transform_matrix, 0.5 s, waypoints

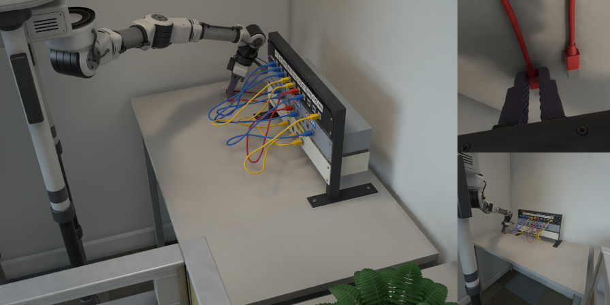R 761 338 24, -35 17 -92, -41 -91 0, 12. Base. Camera 193 -1484 1111, 23 78 -58, 95 -32 -4
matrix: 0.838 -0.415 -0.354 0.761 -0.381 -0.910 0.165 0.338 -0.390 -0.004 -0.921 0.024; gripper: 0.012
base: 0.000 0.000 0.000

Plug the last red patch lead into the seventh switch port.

matrix: 0.768 -0.554 -0.322 0.611 -0.513 -0.833 0.208 0.326 -0.384 0.005 -0.923 0.041; gripper: 0.000
